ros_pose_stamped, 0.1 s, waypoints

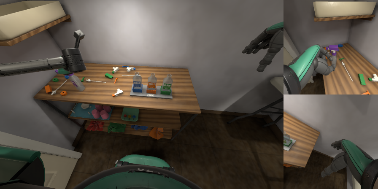R 477 -351 355, 0 0 -100, 98 -17 0, 96, tips 15 -12 123, 21 106 124, 4 106 125, -13 107 122, -28 104 102. L 506 392 248, 60 17 -78, 2 -98 -19, 6, tips 16 -31 123, 16 -60 124, 6 -44 74, -10 -40 65, -21 -39 59. Base. Camera 128 9 543, 62 8 -78, 11 -99 -1
right_pose: {position: {x: 0.4773, y: -0.3512, z: 0.3552}, orientation: {x: 0.766, y: 0.642, z: -0.001, w: 0.001}}
right_gripper: {position: 0.0960}
right_thumb: {thumb_x: 0.0150, thumb_y: -0.0120, thumb_z: 0.1231}
right_index: {index_x: 0.0211, index_y: 0.1056, index_z: 0.1242}
right_middle: {middle_x: 0.0040, middle_y: 0.1063, middle_z: 0.1253}
right_ring: {ring_x: -0.0125, ring_y: 0.1067, ring_z: 0.1216}
right_little: {little_x: -0.0281, little_y: 0.1044, little_z: 0.1022}
left_pose: {position: {x: 0.5057, y: 0.3918, z: 0.2481}, orientation: {x: -0.944, y: 0.021, z: -0.314, w: 0.096}}
left_gripper: {position: 0.0061}
left_thumb: {thumb_x: 0.0156, thumb_y: -0.0308, thumb_z: 0.1231}
left_index: {index_x: 0.0160, index_y: -0.0600, index_z: 0.1241}
left_middle: {middle_x: 0.0062, middle_y: -0.0437, middle_z: 0.0737}
left_ring: {ring_x: -0.0101, ring_y: -0.0405, ring_z: 0.0653}
left_little: {little_x: -0.0214, little_y: -0.0394, little_z: 0.0588}
base: {forward: 0.0000, left: 0.0000, turn_left: 0.000}

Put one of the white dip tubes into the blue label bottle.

right_pose: {position: {x: 0.4766, y: -0.3517, z: 0.3550}, orientation: {x: 0.766, y: 0.643, z: 0.000, w: 0.000}}
right_thumb: {thumb_x: 0.0149, thumb_y: -0.0120, thumb_z: 0.1231}
left_pose: {position: {x: 0.4829, y: 0.5101, z: 0.2081}, orientation: {x: -0.939, y: -0.005, z: -0.330, w: 0.093}}
left_gripper: {position: 0.0113}
left_thumb: {thumb_x: 0.0150, thumb_y: -0.0281, thumb_z: 0.1246}
left_index: {index_x: 0.0155, index_y: -0.0657, index_z: 0.1256}
left_middle: {middle_x: 0.0069, middle_y: -0.0438, middle_z: 0.0743}
left_ring: {ring_x: -0.0101, ring_y: -0.0408, ring_z: 0.0649}
left_little: {little_x: -0.0212, little_y: -0.0394, little_z: 0.0601}
base: {forward: -0.0008, left: -0.0007, turn_left: 0.000}
